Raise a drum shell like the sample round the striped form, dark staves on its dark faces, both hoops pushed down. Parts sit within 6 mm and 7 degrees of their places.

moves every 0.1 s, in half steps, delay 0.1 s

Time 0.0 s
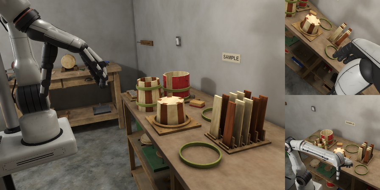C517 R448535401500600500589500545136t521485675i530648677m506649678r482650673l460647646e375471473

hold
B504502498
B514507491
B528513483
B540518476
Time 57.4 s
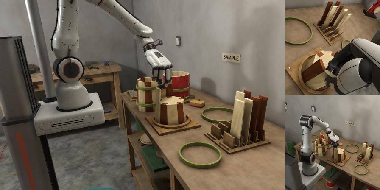C517 R522572525494599509561511422006t522552676i533580678m510579678r486561580l469559572e429448496

R498504498t500499500i500501500m500501500
R500498498t500499500i500502500m500502500
R498480498502500496500t500499500i500503500m500503500
R498458498504500492500t500498500i500503500m500503500
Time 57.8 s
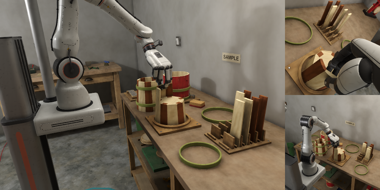C517 R522572525494599509561511422010t521550677i533582678m509581678r486561580l469559572e429448496

R496448496504498490500t500494500i500505500m500507500r500500504l501498504
R498450494504496486500t500495500r500499506l500498504
R512458486503488480500t500497500i500503500r500495507l501497508
R531466477499480476500r500498508l500499505
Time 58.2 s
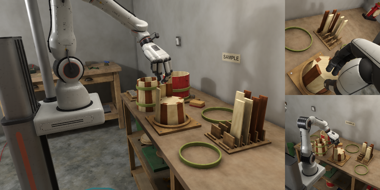C517 R523562524503599513564508424021t521545677i533587678m509587678r486560584l469557576e421446490

R545474465497476472500i500501500r500501505l500500504
R555476460495474472500r500501505l501500502
R559480456495476474500l501500502
R564482454495478476500l501500502
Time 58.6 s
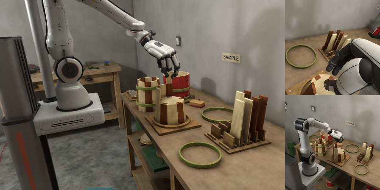C517 R535556517520597513578492437022t521545677i533588678m509588678r486558592l469556582e413446486

R566484454495478480500r500499502l500500502
R566488454497480484500
R568492452496480486500l500499501
R568494452496478490500l501499501
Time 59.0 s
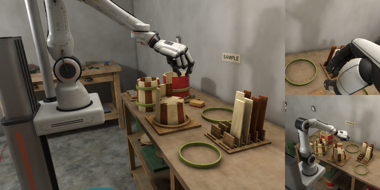C517 R550553507530594514585480452022t521545677i533588678m509588678r486557594l469556584e415446486

R570496452496478492500
R570498452496478496500
R570500450496476500500
R570500452496476502500
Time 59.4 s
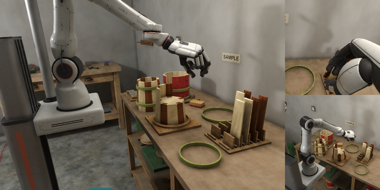C517 R565553497530594517592476469022t521545677i533588678m509588678r486557594l470555585e425447487

R569500456496476504500
R567498458494476506500
R561502460492476508500
R557506464492478506500
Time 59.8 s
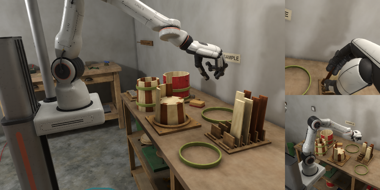C517 R577555489523595519597479486022t521545677i533588678m509588678r486557594l470555585e441450484

R551510470494480506500
R549510472492480506500
R547512474490480506500
R543512475490482506500
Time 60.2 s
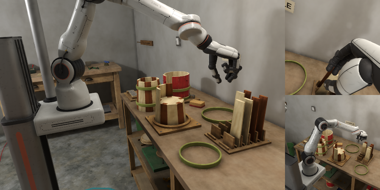C517 R590558481513598515599486506022t521545677i533588678m509588678r486557594l470555585e455457479

R539512477490484508500
R537512479488484508500
R535512481488484506500
R533512481488484506500
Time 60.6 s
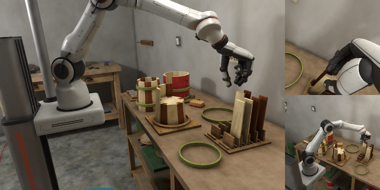C517 R599561476504600508598494521022t521545677i533588678m509588678r486557594l470555585e468465476

R527510485490488506500
R520508489492492504500
R508502496494496500500
R500498500
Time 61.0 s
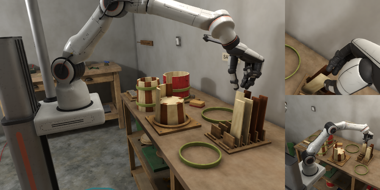C517 R604564472499600501596500529022t521545677i533588678m509588678r486557594l470555585e476472474

hold
hold
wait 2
R496498502
hold
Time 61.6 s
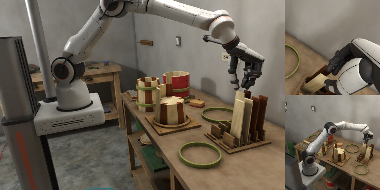C517 R604564472500600500596500529022t521545677i533588678m509588678r486557594l470555585e476472475

R496496502
hold
hold
hold
R498510502
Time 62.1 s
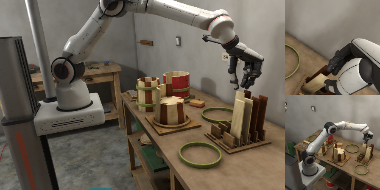C517 R604563472500600500596500529022t521545677i533588678m509588678r486557594l470555585e476472475

R496520502
R494520502
R492514500
R490510498500500500500
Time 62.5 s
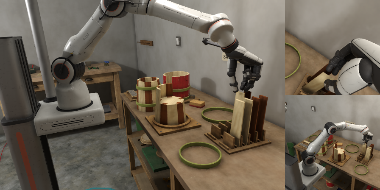C517 R604567473500600500596500529022t521545677i533588678m509588678r486557594l470555585e476473475

R486510496
R484510495
R480512495
R480514495
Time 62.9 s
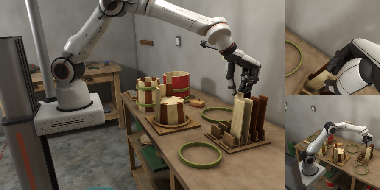C517 R601570472500600500596500529022t521545677i533588678m509588678r486557594l470555585e475472474

R482512495
R488506496
hold
hold
